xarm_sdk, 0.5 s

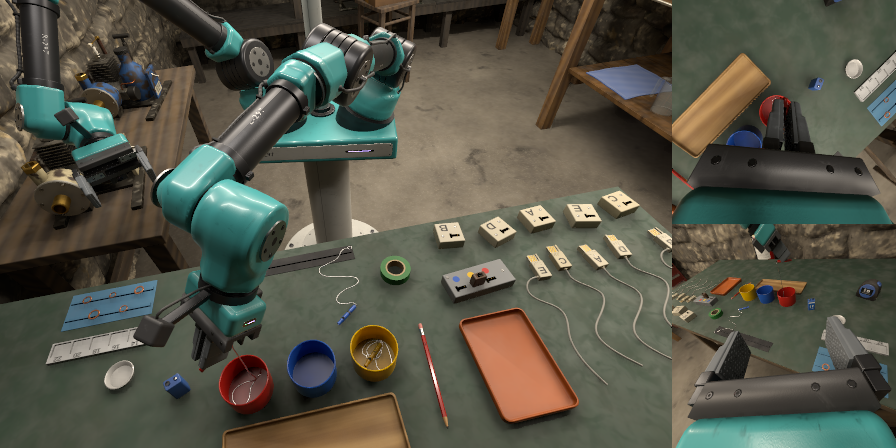R 583 -320 222, 76 62 -21, 63 -77 2, 94. L 883 -84 185, 40 -37 -84, -66 -75 2, 7. Camera 1074 113 633, -68 -6 -73, -2 100 -6
right.set_servo_cartesian([582.8, -320.0, 222.5, 175.7, -78.1, 43.5])
right.set_gripper_position(850)
left.set_servo_cartesian([882.9, -84.1, 185.5, 178.6, -33.3, -40.4])
left.set_gripper_position(59)

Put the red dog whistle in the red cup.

left.set_servo_cartesian([873.5, -79.7, 108.9, 179.9, -21.6, -38.1])
left.set_gripper_position(0)
